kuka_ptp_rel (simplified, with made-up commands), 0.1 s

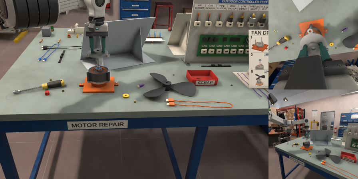R joints -46 72 83 94 -72 -98 -58, 812 -28 1067, 0 0 -100, 21 -98 0, 42. Torso joints 566. Base. Camera -211 -298 1479, 86 8 -51, 11 -99 4

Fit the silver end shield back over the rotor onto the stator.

PTP_REL {A1 0.01, A2 -0.21, A3 0.14, A4 -0.07, A5 0.23, A6 0.14, A7 0.05}
GRIP(31.6)
